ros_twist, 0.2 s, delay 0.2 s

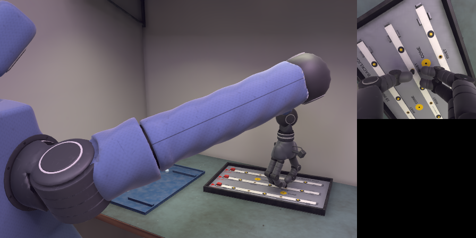R 878 -505 32, 0 0 -100, -85 53 0, 15, tips 0 -20 159, 15 18 161, -15 18 160. Base. Camera -411 -719 635, 86 44 -26, 44 -90 -3

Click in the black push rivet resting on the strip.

twist: {linear: {x: 0.005, y: -0.001, z: -0.056}, angular: {x: 0.00, y: 0.00, z: 0.00}}
gripper: {position: 0.015}
thumb: {thumb_x: 0.000, thumb_y: 0.000, thumb_z: 0.000}
index: {index_x: 0.000, index_y: 0.000, index_z: 0.000}
middle: {middle_x: 0.000, middle_y: 0.000, middle_z: 0.000}
cmd_vel: {linear: {x: 0.000, y: 0.000}, angular: {z: 0.00}}
